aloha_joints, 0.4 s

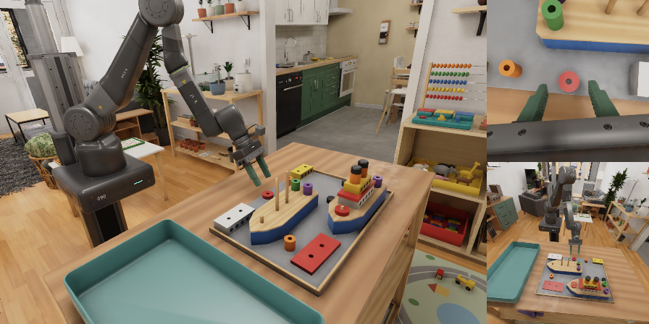R joints -37 51 104 -99 13 124, 534 312 853, 49 9 -87, 17 -99 0, 56. Torso joints 478. Base. Camera 1042 -306 1271, -63 66 -41, 74 67 -6
[-0.654, 0.887, 1.821, -1.722, 0.234, 2.158, 0.51, 0.478, 0.000, 0.000, 0.000]

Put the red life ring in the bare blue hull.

[-0.620, 0.967, 1.771, -1.870, 0.224, 2.278, 0.51, 0.478, 0.000, 0.000, 0.000]
